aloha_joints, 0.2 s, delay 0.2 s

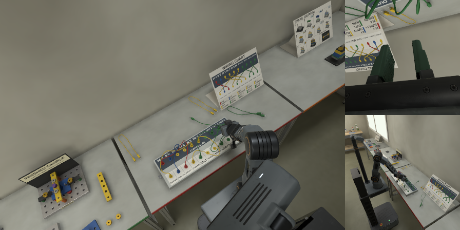R joints 32 9 140 132 20 -148, 440 -183 200, 71 -15 -69, 21 98 1, 32. Torso joints 581. Base. Camera -36 318 1287, 55 -22 -81, -54 -83 -13
[0.561, 0.162, 2.436, 2.302, 0.350, -2.575, 0.34, 0.581, 0.000, 0.000, 0.000]

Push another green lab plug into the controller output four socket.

[0.482, 0.133, 2.295, 2.159, 0.282, -1.907, 0.34, 0.581, 0.000, 0.000, 0.000]
